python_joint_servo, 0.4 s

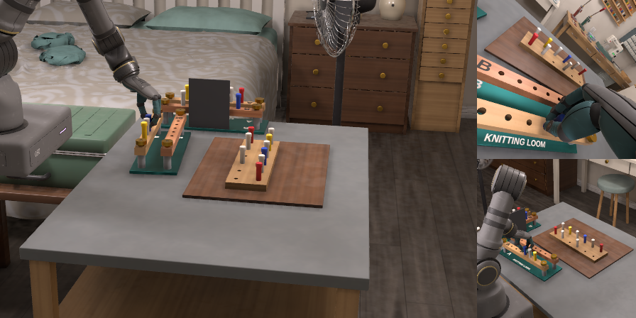R joints 4 29 57 131 -83 59 134, 360 202 84, 0 0 -100, 92 -39 0, 0, tips 14 34 103, 18 44 104, 3 50 105. Torso joints 514. Base. Camera 834 -1588 662, -13 93 -34, 99 15 2
arm.servo_j([0.077, 0.512, 0.996, 2.278, -1.446, 1.030, 2.335])
arm.gripper.move(0.000)
arm.move_thumb(0.014, 0.034, 0.103)
arm.move_index(0.018, 0.044, 0.104)
arm.move_middle(0.003, 0.050, 0.105)
torso.move(0.514)
base.move(0.000, 0.000, 0.000)

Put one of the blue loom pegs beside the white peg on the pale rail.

arm.servo_j([0.082, 0.505, 1.000, 2.281, -1.436, 1.025, 2.329])
arm.gripper.move(0.007)
arm.move_thumb(0.014, 0.031, 0.104)
arm.move_index(0.018, 0.048, 0.104)
arm.move_middle(0.003, 0.054, 0.105)
